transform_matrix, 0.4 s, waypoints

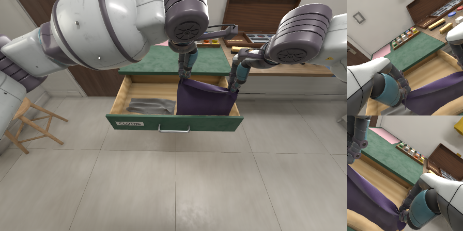R 668 -231 892, 0 1 -100, 100 0 0, 0, tips 22 45 153, 29 61 154, 4 58 153. L 666 -36 937, 0 0 -100, -100 0 0, 0, tips 22 -66 147, 33 -72 154, 6 -69 151. Base. Camera 252 1 1224, 62 1 -79, 2 -100 0
right matrix: 0.002 1.000 0.002 0.668 1.000 -0.002 0.007 -0.231 0.007 0.002 -1.000 0.892; gripper: 0.000; thumb: 0.022 0.045 0.153; index: 0.029 0.061 0.154; middle: 0.004 0.058 0.153
left matrix: 0.000 -1.000 -0.004 0.666 -1.000 0.000 -0.003 -0.036 0.003 0.004 -1.000 0.937; gripper: 0.000; thumb: 0.022 -0.066 0.147; index: 0.033 -0.072 0.154; middle: 0.006 -0.069 0.151
base: 0.000 0.000 0.000

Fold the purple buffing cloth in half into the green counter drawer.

right matrix: 0.002 1.000 -0.001 0.668 1.000 -0.002 0.006 -0.231 0.006 -0.001 -1.000 0.891; thumb: 0.027 0.082 0.136; index: 0.028 0.036 0.142; middle: 0.007 0.048 0.147
left matrix: 0.000 -1.000 -0.008 0.666 -1.000 0.000 -0.003 -0.036 0.003 0.008 -1.000 0.936; thumb: 0.026 -0.085 0.136; index: 0.030 -0.050 0.144; middle: 0.006 -0.065 0.149
